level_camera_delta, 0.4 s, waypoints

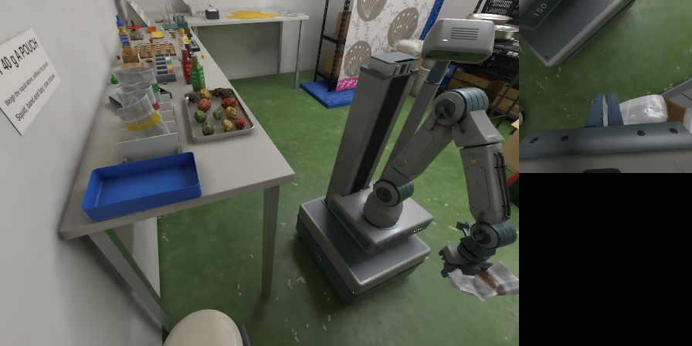R 619 756 363, -1 100 -1, 99 1 -16, 6. Base. Camera 1236, 0 66 75, 100 0 0

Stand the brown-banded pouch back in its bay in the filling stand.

R499500499500500500501 B479499529
